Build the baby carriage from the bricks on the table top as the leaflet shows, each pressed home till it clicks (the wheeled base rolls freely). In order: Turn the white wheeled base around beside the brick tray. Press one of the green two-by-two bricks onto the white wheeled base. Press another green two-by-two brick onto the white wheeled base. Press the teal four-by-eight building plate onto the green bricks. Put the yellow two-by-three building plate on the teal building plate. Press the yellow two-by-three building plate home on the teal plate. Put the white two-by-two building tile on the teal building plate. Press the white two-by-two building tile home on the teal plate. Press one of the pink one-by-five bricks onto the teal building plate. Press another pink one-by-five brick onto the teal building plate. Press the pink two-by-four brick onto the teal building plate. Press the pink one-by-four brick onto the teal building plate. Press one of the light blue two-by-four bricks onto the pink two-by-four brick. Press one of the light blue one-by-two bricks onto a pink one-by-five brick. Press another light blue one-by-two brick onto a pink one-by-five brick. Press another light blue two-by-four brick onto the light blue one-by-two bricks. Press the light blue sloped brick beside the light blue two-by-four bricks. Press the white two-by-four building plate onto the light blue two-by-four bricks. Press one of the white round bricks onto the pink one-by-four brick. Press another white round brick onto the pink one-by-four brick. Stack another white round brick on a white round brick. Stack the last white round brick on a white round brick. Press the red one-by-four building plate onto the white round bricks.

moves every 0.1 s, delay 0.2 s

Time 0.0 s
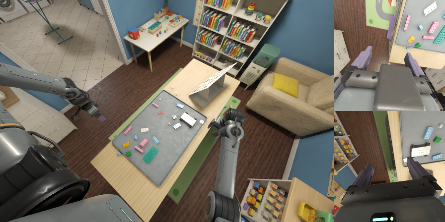C563 R575683308500600500421500562094e546634222 L386685336500600500579500438094e373548305 E538562

hold
R501500500
R505499501501500498500
R511497503502501495500
R518494504503503493500
R525491506505503490500
R530489507507503488500
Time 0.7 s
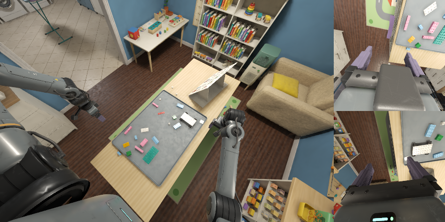C563 R578682309505600502422503563094e549634222 L386685336500600500579500438094e373548305 E538562

R535486508509504486500
R538483509510503484500
R539480510511502483500e531496486
R539478511512500482500e534494484
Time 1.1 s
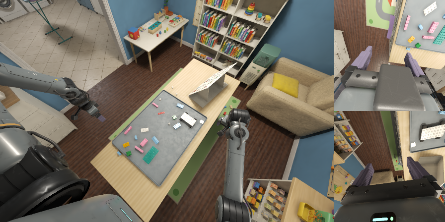C563 R593676312525596512427510568094e558633218 L386685336500600500579500438094e373548305 E538562

R537476511513498482500e535491482
R533476511514494483500e537488480
R530475511513490484500e539485478
R525477510511485485500e540480477
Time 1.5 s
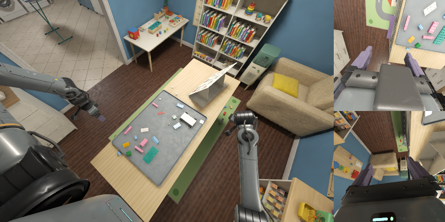C563 R609666317549582530430517570094e573629210 L386685337500600500578500438094e373547306 E538562

R519481508508480486500e541474476
R516487502504477487500e541469475
R515495492499475489500e540464473
R515504479493473493500e537460471
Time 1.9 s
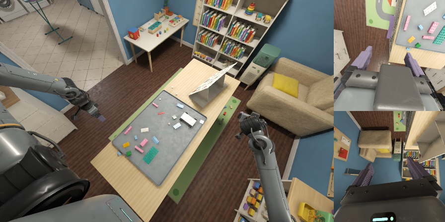C563 R619657321555564554419525553094e592618200 L386685336500600500579500438094e373548305 E538562

R517514464488474497500e533458468
R518522447485478501500e529457465
R520526430482483506500e524458462
R521528415479487510500e518460460
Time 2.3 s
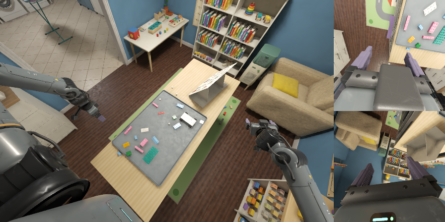C563 R626660309538567564408537516094e607600186 L386686336500600500579500438094e373548305 E538562

R520528404478491512500e513462460
R517526397479496514500e508466460
R514523397480500514500e503475463
R511520403481502511500e499480466
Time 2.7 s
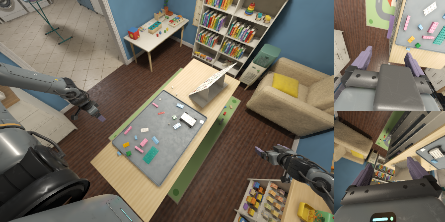C563 R635673270516587546403523490094e613583167 L386686336500600500579500438094e373548305 E538562

R510519412484503508500e499484474
R510517422486502506500e498488479
R510515432487502504500e498492485
R509514441489501502500e498494488
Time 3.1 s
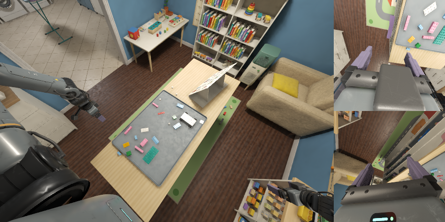C563 R640682229503598521401505490094e612576154 L386686336500600500579500438094e373548305 E538562

R508511450491500501500e499496491
R507509459492500500500e498498492
R505507468494501500500e498499493
R503505476496500500500e499499495
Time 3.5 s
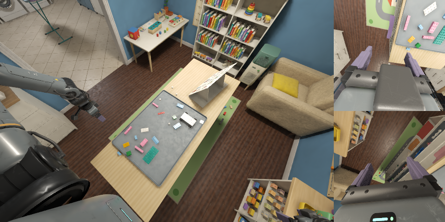C563 R644687204500600506400500491094e611574149 L386686336500600500579500438094e373548305 E538562

R503503485497500500500e500498499
R501502493
R500500499
hold
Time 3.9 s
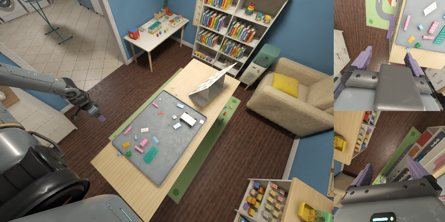C563 R645689195500600500400500492094e611574147 L386686336500600500579500438094e373548305 E538562

hold
B501501503
B502506510
B505513521
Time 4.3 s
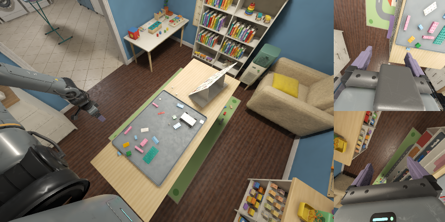C563 R644689195500600500400500492094e610573148 L386685337500600500579500438094e373547306 E538562

R499501501 B507519533
B509525544
B511530552
B513535560
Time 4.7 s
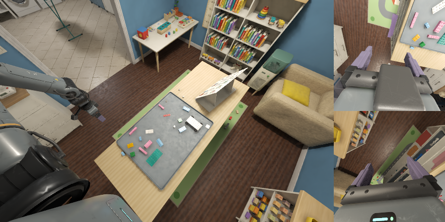C562 R640689205500600500401500488094e607574157 L376686338500600500581500441094e364548307 E538562

B514539566
B514542571
B514543575
B515544577
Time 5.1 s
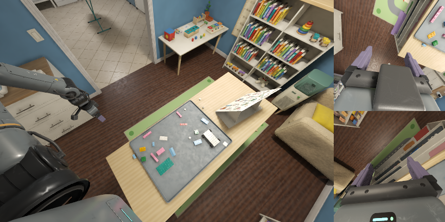C562 R646686208500600500401500486094e615570159 L380682335500600500582500443094e369545303 E538562

B515544576
B514543574
B514541570
B513538565
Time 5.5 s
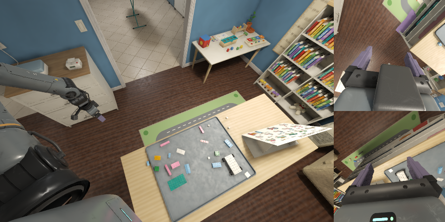C562 R645689211500600500401500485094e613574161 L377686335500600500583500443094e366548303 E538562

B512534559
B510529551
B509524541
B507518531
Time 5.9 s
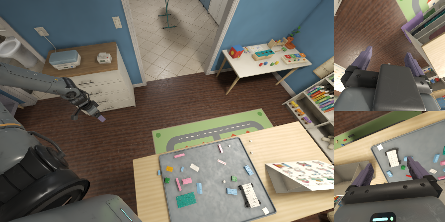C562 R645691207500600500401500488094e613575158 L381687338500600500581500442094e370549306 E538562

B505511520
B502505509
hold
hold
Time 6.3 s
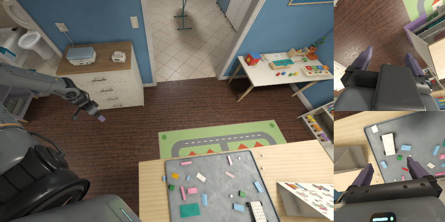C562 R647687198500600500400500491094e613571150 L387683338500600500579500439094e374545306 E538562

hold
hold
hold
R500501500 L500501500
R500504500e500504500 L500504500e500504500
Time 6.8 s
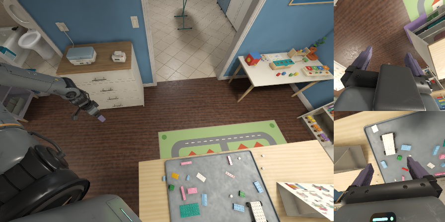C562 R646688195500600500400500492094e612572148 L388684337500600500579500438094e375547306 E538562

R500509500e500509500 L500509500e500509500
R500514500e500515500 L500514500e500514500
R500518500e500518500 L500518500e500518500
R500523500e500521502 L500523500e499523500
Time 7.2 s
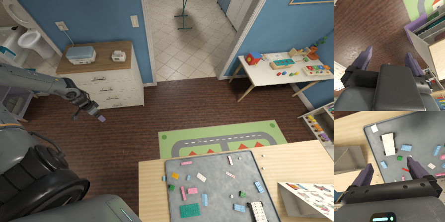C562 R646690195500600500400500492094e612574148 L388686337500600500579500438094e375549306 E538562

R500524500e501521502 L500524500e499524500
R500523500e500521501 L500523500e499523500
R500519500e500520500 L500519500e500519500
R499518500e500518500 L499518500e500518500
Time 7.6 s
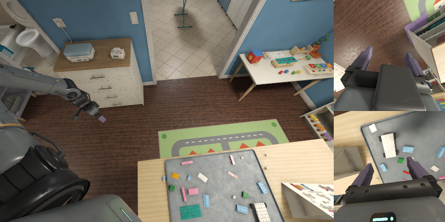C562 R647693199500600500400500491094e613576153 L387689339500600500579500439094e374552308 E538562

R500518500e500518500 L499518500e500518500
R500518500e500518500 L500518500e500518500
R500517500e500518500 L500517500e500517500
R500516500e500516499 L500516500e501516500
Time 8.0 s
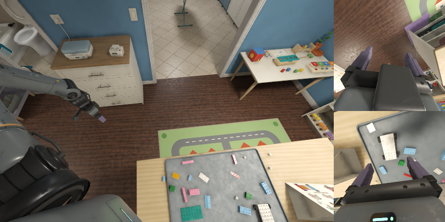C562 R642693199500600500400500492094e607576152 L383689340500600500579500438094e369552309 E538562

R500518499e500518499 L500518500e501518500
R500522500e500522500 L500522500e500522500
R500522500e500522500 L500522500e500522500
R500520500e500521500 L500520500e500521500
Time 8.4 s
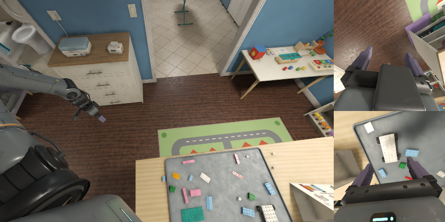C562 R647694194500600500400500492094e612577148 L388690336500600500579500438094e375552305 E538562

R500519500e500520500 L500519500e500519500
R500519500e500519500 L500519500e500519500
R500520500e500519500 L500520500e500520500
R500520500e500520500 L500520500e500520500
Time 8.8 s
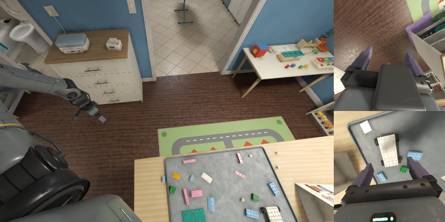C562 R644692198500600500400500492094e609575152 L385688340500600500579500438094e372551309 E538562

R500519500e500520500 L500519500e500519500
R500518500e500519500 L500518500e500518500
R500516500e500517499 L500516500e501516500
R500512500e499516497 L500512500e502512499
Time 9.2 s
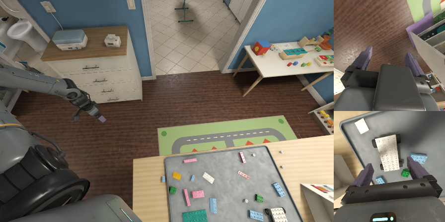C562 R648690196500600500400500491094e614574150 L388686336500600500579500439094e375549305 E538562

R500507500e499511497 L500507500e501507499
hold
R500501500
hold
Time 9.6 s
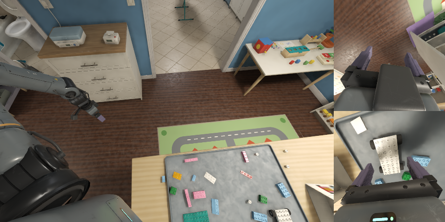C563 R650689195500600500400500492094e616574148 L392685338500600500579500438094e379547306 E538562

hold
hold
E496500
E481499
E455498
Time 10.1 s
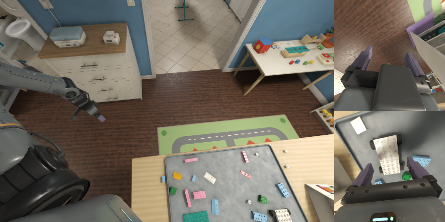C563 R650689195500600500400500492094e616574148 L392685338500600500579500438094e379548306 E538562

E425496
E396495
E371493
E353492
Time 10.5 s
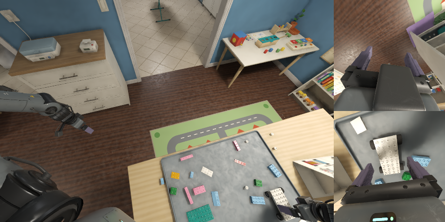C563 R650687217500600500403500476094e623572165 L373684317500600500587500451094e365546284 E522562

E342492
E340492
E346492
E359493
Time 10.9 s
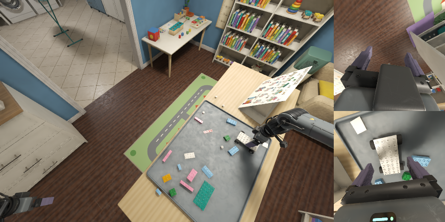C560 R629689306500600500433500425094e637574248 L344686230500600500600500509094e356548198 E484560

E380494
E407495
E439497
hold
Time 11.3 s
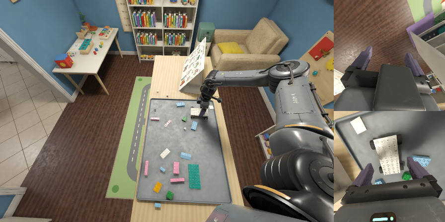C558 R563690371500600500492500400094e604574329 L380686139500600500574500567094e409549121 E451558

hold
hold
hold
hold
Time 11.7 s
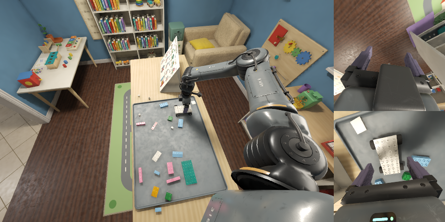C558 R530687384500600500513500401094e579571352 L400683119500600500558500581094e432546108 E445558

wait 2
R500504500
R501508500500500500486
R500510500
R500509500
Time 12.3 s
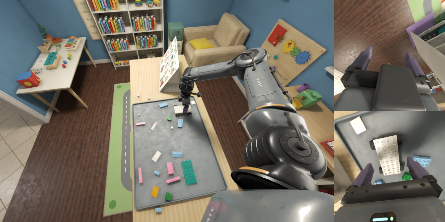C558 R530688384500600500513500401094e578572352 L401683119500600500558500582094e433546107 E445558

R500505500
hold
hold
hold
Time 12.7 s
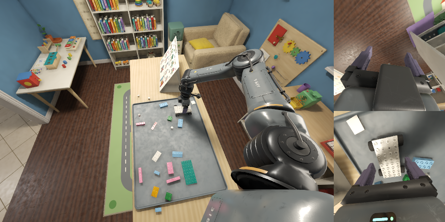C558 R530691384500600500513500401080e577573352 L401683119500600500558500582094e433546107 E445558

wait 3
R500506500
R500512501
R500515500
R499515500500500500460
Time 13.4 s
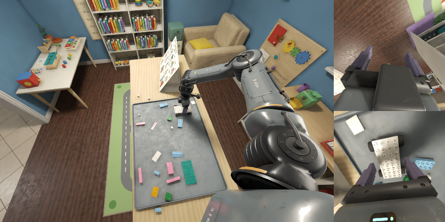C558 R530693384500600500513500401080e575574353 L401683119500600500558500582094e433546107 E445558

R500510500500500500460
R500504500501500500460
R500501500
R500501500500500500460
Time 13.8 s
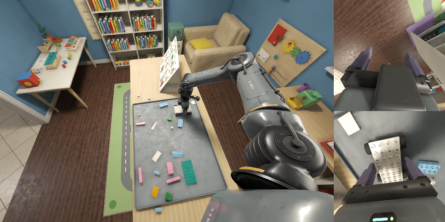C558 R530698384500600500513500401064e573576353 L401683119500600500558500582094e433546107 E445558

R500501500500500500490
R500501500500500500490
R500501500500500500490
hold
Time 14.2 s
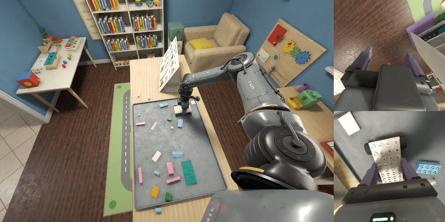C558 R530698384500600500513500401062e573576353 L401683119500600500558500582094e433546107 E445558

hold
hold
hold
R500497500
R499492499500499500500
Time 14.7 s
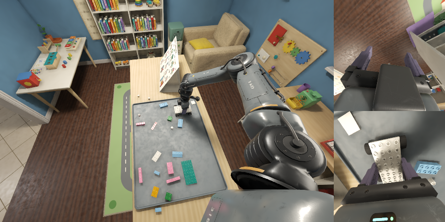C558 R530698384500600500513500401062e573576353 L401683119500600500558500582094e433546107 E445558

R494483494500496500500
R487476487500491500500
R476478476500483500500
R466485465499475500500
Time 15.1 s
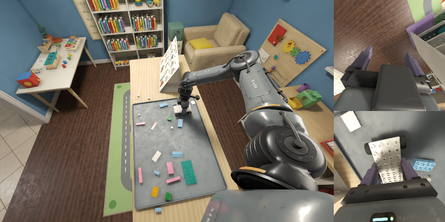C558 R527691381500600501520501402062e576573353 L401683119500600500558500582094e433545107 E445558

R459493458499471499500
R456498456500469499500
R455500454500468500500
R456501454500468500500
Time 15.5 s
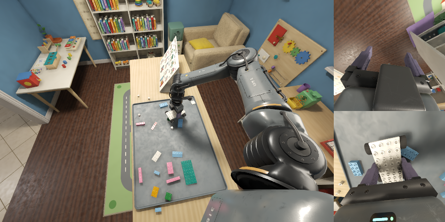C558 R510687364501600500559500419062e567572354 L401683119500600500558500582094e433546107 E445558

R456500455499468500500e455502499
R455500455499469501500e451501496
R455500455500469501500e450500493
R457501455500469500500
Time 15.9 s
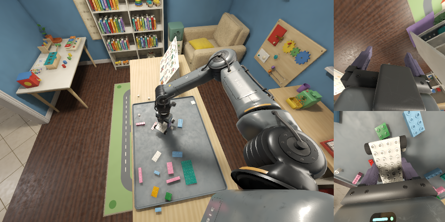C558 R490687344500600500590500457062e548573354 L401683119500600500558500582094e433546107 E445558

R459505458500470500500
R462511462500473500500
R472516472500480500500
R483518483500488500500
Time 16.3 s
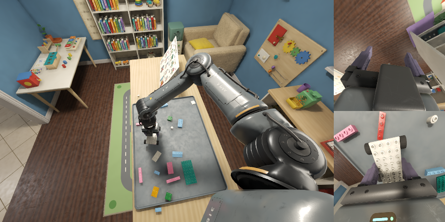C558 R471690325500600500600500502062e526576347 L401683119500600500558500582094e433545107 E445558

R493514492500495501500
R498508498500499501500
R500505501
R500505500
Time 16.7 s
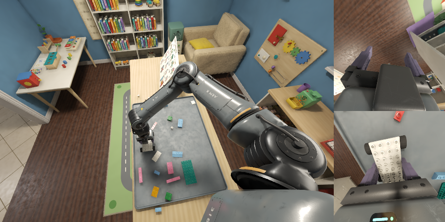C558 R467696321500600500599500513062e519580344 L401683119500600500558500582094e433545107 E445558

R500505500e496500498
R500503500
R500501500
hold
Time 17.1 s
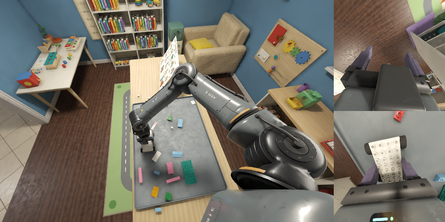C558 R467698321500600500599500513062e518580343 L401683119500600500558500582094e433546107 E445558

hold
R500501500500499500510
R500501500500499500509
hold
